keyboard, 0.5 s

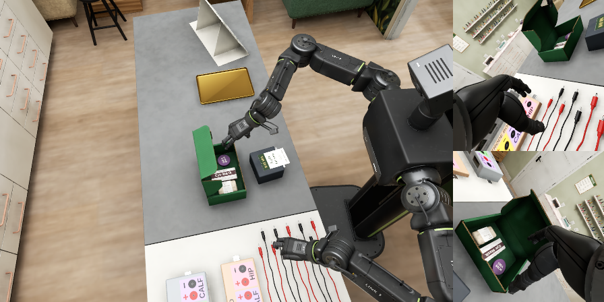R -3 940 587, -14 98 15, -88 -6 -46, 81, tips 12 -10 103, 20 87 105, 5 89 105, -8 34 55, -18 33 50. L 156 984 202, -9 100 3, 95 9 -31, 60, tips 12 -3 104, 20 -76 105, 5 -75 105, -8 -34 56, -18 -33 50. Base. Camera 1156, -4 86 50, 100 4 0

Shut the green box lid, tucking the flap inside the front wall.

R> a68 r40 s11 k9 e10 j3
